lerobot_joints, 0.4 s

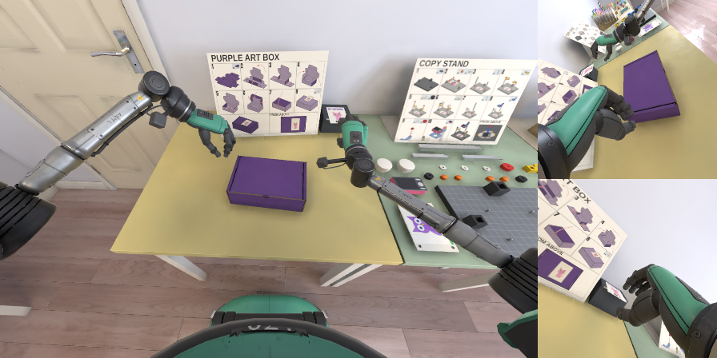R joints 36 45 -50 93 -47 -41 100, 663 -252 868, 78 -8 -61, 61 -4 79, 36, tips 15 21 124, 21 72 125, 4 73 125, -13 73 122, -27 75 109. L joints 63 41 -51 83 -85 78 131, 535 142 894, -8 -5 -100, -18 98 -3, 7, tips 15 -36 124, 21 -58 125, 4 -58 125, -13 -59 121, -28 -61 109. Torso joints 239. Base. Head 0 45. Camera 136 0 1283, 61 0 -79, 0 -100 0
{"right_j1.pos": 35.6, "right_j2.pos": 45.3, "right_j3.pos": -49.5, "right_j4.pos": 92.9, "right_j5.pos": -47.3, "right_j6.pos": -40.9, "right_j7.pos": 100.3, "right_grip.pos": 38, "right_thumb_x.pos": 15.0, "right_thumb_y.pos": 21.3, "right_thumb_z.pos": 123.9, "right_index_x.pos": 21.2, "right_index_y.pos": 72.2, "right_index_z.pos": 125.2, "right_middle_x.pos": 4.1, "right_middle_y.pos": 72.5, "right_middle_z.pos": 125.2, "right_ring_x.pos": -12.9, "right_ring_y.pos": 73.2, "right_ring_z.pos": 121.7, "right_little_x.pos": -27.1, "right_little_y.pos": 74.8, "right_little_z.pos": 109.5, "left_j1.pos": 62.9, "left_j2.pos": 41.4, "left_j3.pos": -50.7, "left_j4.pos": 82.8, "left_j5.pos": -84.9, "left_j6.pos": 77.6, "left_j7.pos": 131.2, "left_grip.pos": 8, "left_thumb_x.pos": 15.3, "left_thumb_y.pos": -35.6, "left_thumb_z.pos": 124.3, "left_index_x.pos": 21.2, "left_index_y.pos": -57.9, "left_index_z.pos": 125.2, "left_middle_x.pos": 3.7, "left_middle_y.pos": -58.1, "left_middle_z.pos": 125.4, "left_ring_x.pos": -12.7, "left_ring_y.pos": -59.0, "left_ring_z.pos": 121.4, "left_little_x.pos": -27.6, "left_little_y.pos": -61.2, "left_little_z.pos": 109.1, "t1.pos": 238.9, "forward.pos": 0.0, "left.pos": 0.0, "turn_left.pos": 0.0, "pan.pos": 0.1, "tilt.pos": 45.0}

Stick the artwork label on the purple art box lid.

{"right_j1.pos": 40.2, "right_j2.pos": 34.9, "right_j3.pos": -50.0, "right_j4.pos": 67.5, "right_j5.pos": -82.8, "right_j6.pos": -36.3, "right_j7.pos": 132.4, "right_grip.pos": 38, "right_thumb_x.pos": 15.1, "right_thumb_y.pos": 21.1, "right_thumb_z.pos": 124.0, "right_index_x.pos": 21.1, "right_index_y.pos": 72.4, "right_index_z.pos": 125.1, "right_middle_x.pos": 3.9, "right_middle_y.pos": 72.9, "right_middle_z.pos": 125.1, "right_ring_x.pos": -12.9, "right_ring_y.pos": 73.1, "right_ring_z.pos": 121.7, "right_little_x.pos": -27.2, "right_little_y.pos": 74.6, "right_little_z.pos": 109.5, "left_j1.pos": 62.9, "left_j2.pos": 41.6, "left_j3.pos": -50.7, "left_j4.pos": 83.2, "left_j5.pos": -84.9, "left_j6.pos": 77.6, "left_j7.pos": 131.4, "left_grip.pos": 8, "left_thumb_x.pos": 15.4, "left_thumb_y.pos": -35.4, "left_thumb_z.pos": 124.3, "left_index_x.pos": 21.2, "left_index_y.pos": -57.8, "left_index_z.pos": 125.4, "left_middle_x.pos": 3.7, "left_middle_y.pos": -58.6, "left_middle_z.pos": 125.4, "left_ring_x.pos": -12.7, "left_ring_y.pos": -58.9, "left_ring_z.pos": 121.4, "left_little_x.pos": -27.7, "left_little_y.pos": -61.1, "left_little_z.pos": 109.2, "t1.pos": 238.9, "forward.pos": -0.1, "left.pos": 0.0, "turn_left.pos": 0.0, "pan.pos": 0.1, "tilt.pos": 45.0}
